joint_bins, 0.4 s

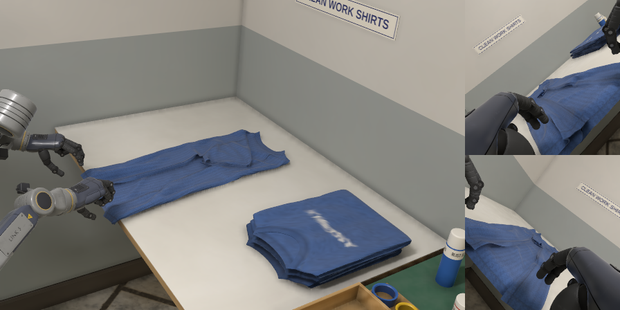R joints 101 40 -132 128 -6 -34 38, 424 -109 851, 50 20 -84, 78 32 54, 52, tips 14 14 125, 24 81 126, 6 81 125, -10 40 66, -22 39 60. L joints -55 86 141 128 13 -94 -129, 423 122 851, 51 -20 -84, -78 31 -54, 52, tips 15 -13 124, 24 -81 126, 6 -81 125, -10 -40 66, -21 -39 60. Torso joints 510. Base. Camera -7 -1306 1692, 51 72 -47, 83 -55 7

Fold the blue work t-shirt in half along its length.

135 129 116 120 101 145 149 198 128 125 128 128 131 128 128 131 128 128 128 128 128 128 128 122 112 130 119 148 125 136 199 128 130 128 128 126 128 128 125 128 128 128 128 128 128 128 129 128 128 128
